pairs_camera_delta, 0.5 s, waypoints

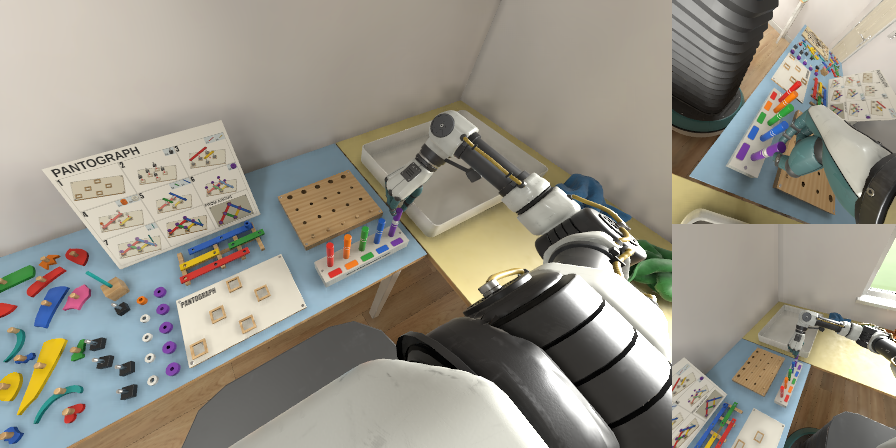R 166 -37 696, -2 57 82, -89 37 -28, 6, tips 15 32 124, 16 60 125, 6 45 63, -10 43 56, -22 42 51. Base. Head -29 54. Camera 702, 1 -57 -82

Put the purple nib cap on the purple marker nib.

position x=-1 y=+8 z=+11 rotation rx=+0.0 ry=+0.1 rz=+0.0 grip=+4 thumb thumb_x=+0 thumb_y=-3 thumb_z=+0 index index_x=+0 index_y=+4 index_z=+0 middle middle_x=+0 middle_y=+0 middle_z=+0 ring ring_x=+0 ring_y=+0 ring_z=+0 little little_x=+0 little_y=+0 little_z=+0 | head pan=+0.0 tilt=-0.1
